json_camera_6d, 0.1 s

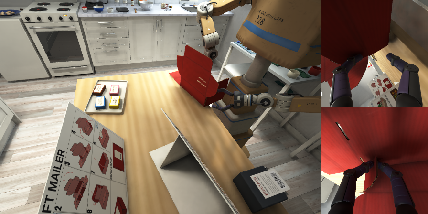R 197 -158 1029, -43 70 57, 22 70 -68, 0, tips 0 -9 146, 0 6 146. L 304 -41 854, -87 -4 49, 10 96 24, 59, tips 0 38 147, 0 -38 147. Base. Camera 1465, 6 -71 -70
{"right": {"position": [0.197, -0.158, 1.029], "rotation": [0.877, 0.168, 0.450, 0.217, 0.697, -0.683], "gripper": 0.000, "thumb": [0.000, -0.009, 0.146], "index": [0.000, 0.006, 0.146]}, "left": {"position": [0.304, -0.041, 0.854], "rotation": [0.486, -0.261, 0.834, 0.098, 0.965, 0.244], "gripper": 0.059, "thumb": [0.000, 0.038, 0.147], "index": [0.000, -0.038, 0.147]}, "base": [0.000, 0.000, 0.000]}

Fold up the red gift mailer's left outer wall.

{"right": {"position": [0.198, -0.157, 1.028], "rotation": [0.876, 0.166, 0.453, 0.221, 0.696, -0.683], "gripper": 0.001, "thumb": [0.000, 0.008, 0.138], "index": [0.000, -0.017, 0.132]}, "left": {"position": [0.304, -0.040, 0.855], "rotation": [0.486, -0.260, 0.834, 0.101, 0.965, 0.242], "gripper": 0.057, "thumb": [0.000, 0.038, 0.147], "index": [0.000, -0.036, 0.147]}, "base": [0.000, 0.000, 0.000]}
